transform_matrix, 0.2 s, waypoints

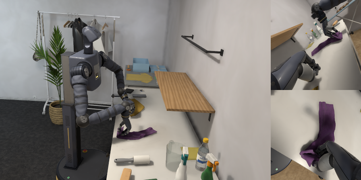R 374 -226 139, -57 -10 -82, 80 14 -58, 9, tips 15 35 124, 21 59 126, 4 59 125, -13 59 122, -28 61 109. L 381 57 158, 26 -29 -92, -62 68 -39, 0, tips 11 -42 121, 22 -46 124, 3 -51 126, -13 -51 122, -27 -53 109. Base. Camera 683 -1699 1042, -14 93 -35, 98 17 6
right matrix: -0.174 0.803 -0.569 0.374 0.985 0.140 -0.105 -0.226 -0.005 -0.579 -0.815 0.139; gripper: 0.009; thumb: 0.015 0.035 0.124; index: 0.021 0.059 0.126; middle: 0.004 0.059 0.125; ring: -0.013 0.059 0.122; little: -0.028 0.061 0.109
left matrix: -0.738 -0.620 0.265 0.381 -0.675 0.678 -0.292 0.057 0.001 -0.394 -0.919 0.158; gripper: 0.000; thumb: 0.011 -0.042 0.121; index: 0.022 -0.046 0.124; middle: 0.003 -0.051 0.126; ring: -0.013 -0.051 0.122; little: -0.027 -0.053 0.109
base: 0.000 0.000 0.000

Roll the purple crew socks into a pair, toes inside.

right matrix: -0.174 0.860 -0.480 0.378 0.985 0.150 -0.088 -0.225 -0.003 -0.488 -0.873 0.139; gripper: 0.019; thumb: 0.016 0.028 0.124; index: 0.021 0.064 0.126; middle: 0.004 0.064 0.125; ring: -0.013 0.064 0.122; little: -0.027 0.066 0.109
left matrix: -0.738 -0.620 0.266 0.381 -0.674 0.678 -0.291 0.057 0.000 -0.394 -0.919 0.158; thumb: 0.011 -0.042 0.122; index: 0.023 -0.049 0.125; middle: 0.004 -0.049 0.125
